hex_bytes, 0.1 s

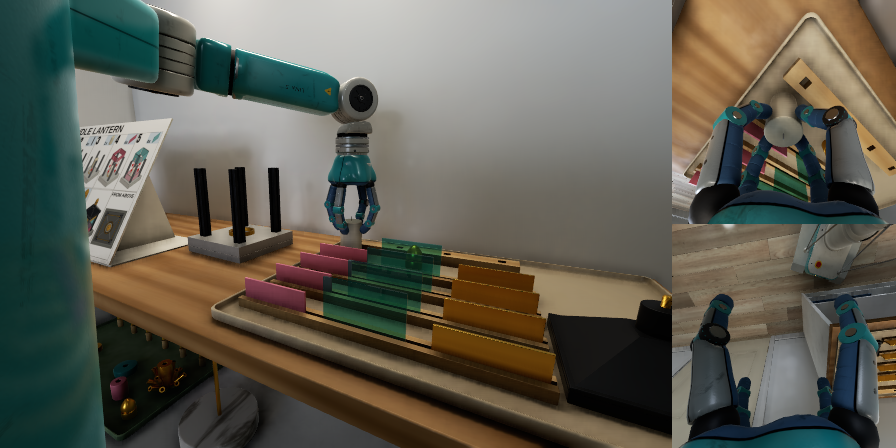R 369 -65 -113, 0 100 0, -15 0 99, 126, tips 0 -73 123, 72 0 123, 0 72 123, -72 0 123. L 29 119 544, 0 100 0, 52 0 85, 37, tips 0 26 124, 26 0 124, 0 -25 124, -24 0 124. Base. Head 51 12. Camera 986, 0 21 98, 100 0 0

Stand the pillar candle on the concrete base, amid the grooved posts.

8008008008008008000008008008008008008008008008008008008008017FC7C2800800800D528007D77E27998007DC8008457D786A8007D1800800800800800
